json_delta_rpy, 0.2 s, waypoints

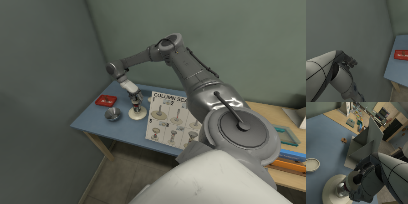R 584 -285 142, 1 -1 -100, -95 -31 0, 53, tips 13 16 134, 27 85 136, 6 85 136, -11 47 60. L 642 205 473, 0 0 -100, -100 0 0, 104, tips 9 10 133, 25 -112 135, 6 -113 135, -11 -113 131. Base. Head -39 44. Camera 121 -54 612, 55 -46 -70, -64 -77 0

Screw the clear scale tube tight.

{"right": {"rotation": {"roll": 0.2, "pitch": -0.1, "yaw": 14.2}, "grip": 0.62, "thumb": {"thumb_x": -1.0, "thumb_y": -6.2, "thumb_z": -1.0}, "index": {"index_x": -0.9, "index_y": 7.9, "index_z": -0.9}, "middle": {"middle_x": 0.4, "middle_y": 7.6, "middle_z": -0.9}, "ring": {"ring_x": 0.0, "ring_y": -2.0, "ring_z": 4.0}}, "left": {"position": {"x": -0.1, "y": 1.2, "z": -0.1}, "rotation": {"roll": -0.1, "pitch": 0.0, "yaw": 0.0}}, "base": {"forward": 0.3, "left": 0.3, "turn_left": 0.0}, "head": {"pan": 0.2, "tilt": -0.1}}
